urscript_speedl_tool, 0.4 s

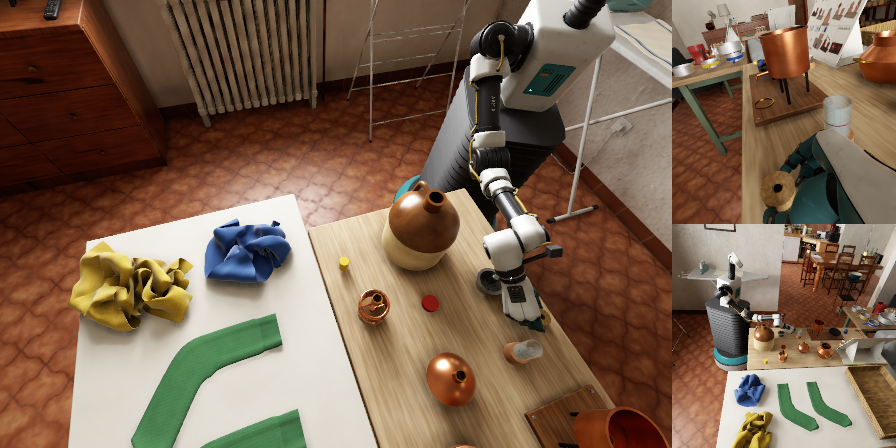R 559 768 213, 71 68 -16, -22 0 -98, 25, tips 15 18 124, 15 73 126, 6 43 74, -10 40 66, -22 39 59. Base. Camera 794, 4 85 53, 100 -5 0

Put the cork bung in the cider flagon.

speedl(in_tool([0.015, -0.003, -0.016, 0.00, 0.00, 0.00]), a=5)
rq_move(235)
set_thumb([0.003, 0.036, -0.007])
set_index([0.005, -0.037, -0.009])
set_middle([0.000, 0.000, -0.008])
set_ring([0.000, 0.000, -0.008])
set_little([0.002, 0.000, -0.005])
set_base([0.000, 0.000, 0.000])
